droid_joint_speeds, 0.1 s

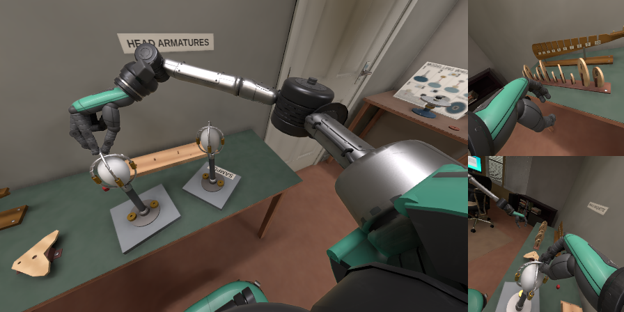R joints 95 21 -82 72 136 -64 -39, 488 98 307, -32 32 -89, 9 95 31, 1, tips 14 37 125, 24 51 126, 6 54 125, -10 41 62, -21 40 56. L joints 95 138 -120 123 -162 17 -95, 280 577 102, 40 -3 -92, -67 -69 -27, 35, tips 15 -22 124, 24 -72 125, 6 -72 126, -10 -40 66, -22 -39 60. Torso joints 251. Base. Head -27 38. Camera 127 -39 547, 62 -36 -69, -45 -89 5

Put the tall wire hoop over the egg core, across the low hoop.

[0.00, 0.01, 0.00, 0.01, 0.00, 0.00, 0.00, 1.00, -0.013, -0.031, 0.007, 0.000, 0.000, 0.000, 0.002, 0.015, 0.006, 0.000, 0.000, 0.000, 0.000, 0.000, 0.000, 0.00, 0.00, 0.00, 0.00, 0.00, 0.00, 0.00, 0.64, 0.000, 0.000, 0.000, 0.000, 0.000, 0.000, 0.000, 0.000, 0.000, 0.000, 0.000, 0.000, 0.000, 0.000, 0.000, 0.000, 0.000, 0.000, 0.00, 0.00, 0.00]
